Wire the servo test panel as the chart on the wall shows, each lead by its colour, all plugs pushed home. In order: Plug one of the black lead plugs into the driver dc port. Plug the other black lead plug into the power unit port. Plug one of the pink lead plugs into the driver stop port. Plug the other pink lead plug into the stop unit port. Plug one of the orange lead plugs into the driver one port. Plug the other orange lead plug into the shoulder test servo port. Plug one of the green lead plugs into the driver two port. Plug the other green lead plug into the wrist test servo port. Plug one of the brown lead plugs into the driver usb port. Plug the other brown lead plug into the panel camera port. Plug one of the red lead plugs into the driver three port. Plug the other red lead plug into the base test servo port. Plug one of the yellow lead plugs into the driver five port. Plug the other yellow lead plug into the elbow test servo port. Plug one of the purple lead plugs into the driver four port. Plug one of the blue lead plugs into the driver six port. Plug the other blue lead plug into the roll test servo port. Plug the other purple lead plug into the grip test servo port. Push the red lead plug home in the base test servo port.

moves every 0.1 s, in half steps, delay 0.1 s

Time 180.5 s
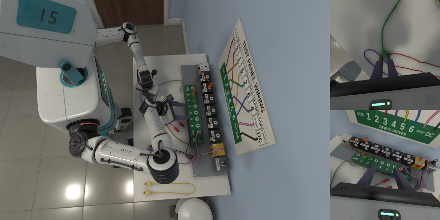C570 R527726331568571519526500404065e497639256 L475766368500600500592500462015e449696439

L508466496490518499500
L511460493484532497500
L516460488476548495500
R499500502 L519462487469558490500
R491500510502504501500 L521462486467562485500
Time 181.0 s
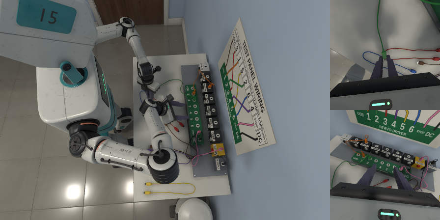C570 R527726331568571519526500404065e497639256 L477757366501599485577489437015e446692444

R479500521506508502500 L521464486468562482500
R461502538510512501500 L524468484467562477500
R445502554514518502500e520516584 L528474484468562473500
R439502563516520503500e515516599 L534482485468560469500
R442500559516520503500 L536486484468556467500
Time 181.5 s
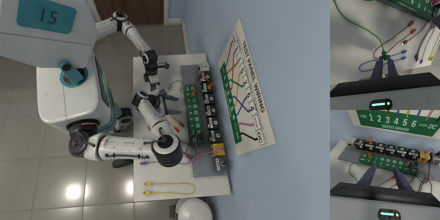C570 R517726340569570517515509402065e500641268 L484748362503589455525456414015e438690452

R457500543512516502500 L539488483468554463500
R473500527508510500500 L539490483469552459500
R487502515 L539492483470550455500
L539490483469548451500
R500500500 L540490485468544448500
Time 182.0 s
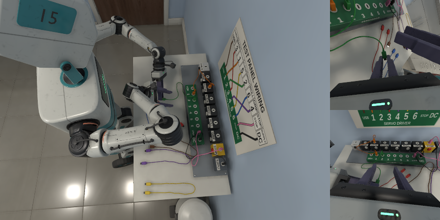C570 R508726349570569516505517402065e502646285 L495745358504570429464435434015e433696452

L538490485469540446500
L538488485469536444500
L538488485470534442500
L540488485471530439500
L540488487472526437500
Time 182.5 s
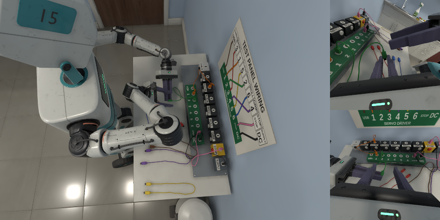C570 R508726349570569516505517402065e502646285 L506742354505544410416453473015e433707445

L537488489471520439500
L533488487474516444500
L526490491480512456500
L516494495488506471500
L507498498494502486500
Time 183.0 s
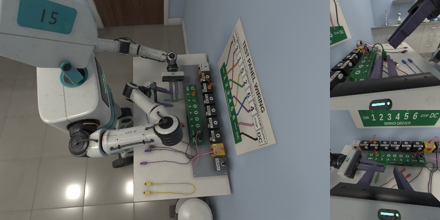C570 R508726349570569516505517402065e502646285 L514739351505519402400496494015e437716432

hold
L500500500
hold
R502502501
R512512502
R524524503
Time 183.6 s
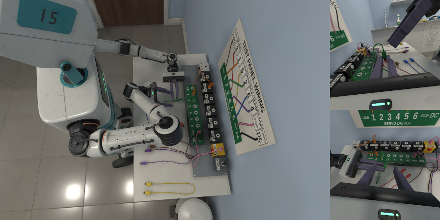C570 R509727349570569516505517402065e502646285 L515739351505517402400500494015e438716430

R532532506
R534534506e503514499
R527528506
R515516505
R506508502
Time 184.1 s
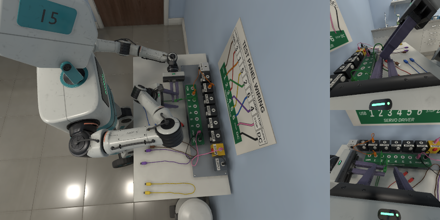C570 R517734351570570516505517402065e502650284 L515739351505517402400500494015e438717430

hold
hold
R500498500499500502460
R500498500499500502460
R502500501500500500460
